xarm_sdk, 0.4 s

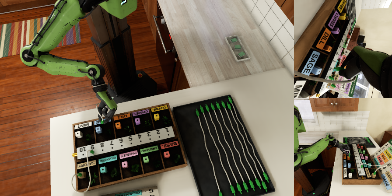R 416 -427 1106, 26 -80 -54, 89 41 -18, 1, tips 15 35 124, 16 57 125, 7 45 63, -10 43 56. Base. Camera 774 -460 1934, -33 28 -90, 68 73 -2
arm.set_servo_cartesian([415.8, -426.9, 1106.2, -161.4, 55.2, 130.3])
arm.set_gripper_position(10)
arm.move_thumb(15.0, 35.3, 124.0)
arm.move_index(15.7, 57.5, 125.4)
arm.move_middle(6.6, 45.4, 62.6)
arm.move_ring(-9.9, 42.9, 55.6)
base.move(0.0, 0.0, 0.0)

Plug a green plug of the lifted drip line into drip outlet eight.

arm.set_servo_cartesian([445.3, -468.7, 1098.7, -174.7, 52.2, 104.7])
arm.set_gripper_position(5)
arm.move_thumb(16.8, 53.6, 117.2)
arm.move_index(18.8, 38.8, 117.6)
arm.move_middle(6.6, 45.4, 62.4)
arm.move_ring(-9.9, 42.1, 56.0)
